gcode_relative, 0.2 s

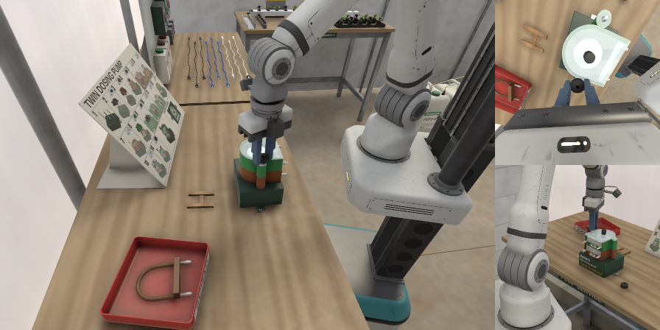R 424 274 161, 0 0 -100, -72 -69 0, 25. Base. Camera 388 801 575, 10 -76 -64, -99 -16 3

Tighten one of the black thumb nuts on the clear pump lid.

G91 G1 X-0.1 Y-0.1 Z0.9 A0.2 B-0.1 C-23.9 S15.1
